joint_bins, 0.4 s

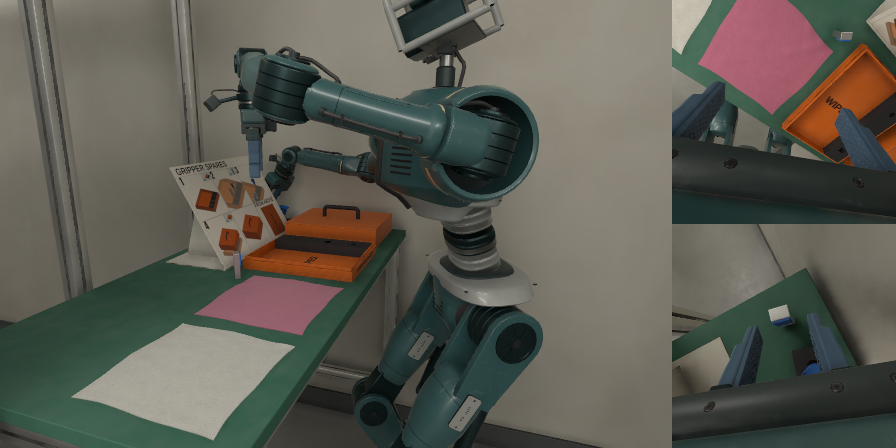R joints 0 67 20 67 54 -64 14, 412 -751 91, 44 -36 -82, -66 -75 -2, 46. L joints 104 4 -81 83 -77 102 -98, 413 -56 286, 0 0 -100, 0 -100 0, 110. Torso joints 395. Base. Camera 359 868 389, -12 -96 -24, -99 12 0

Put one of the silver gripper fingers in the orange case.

167 121 94 95 128 143 106 106 128 128 128 128 128 128 128 255 128 128 128 128
